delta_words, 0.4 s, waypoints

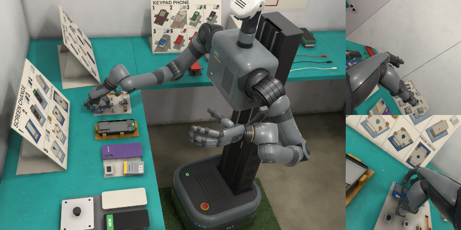R -271 1149 1260, 0 100 0, -100 0 -6, 27, tips 17 17 108, 27 77 109, 6 44 75, -13 40 67. L 155 784 825, -86 -10 50, 50 1 87, 96, tips 17 13 122, 29 -106 124, 6 -107 125, -18 -107 121. Base. Camera 1164, 5 68 73, 100 -7 0

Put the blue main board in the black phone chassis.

R down 7 away 1 tipaway 0 open 1t500499500i500500500m500500500r500500500 L right 0 B500500500
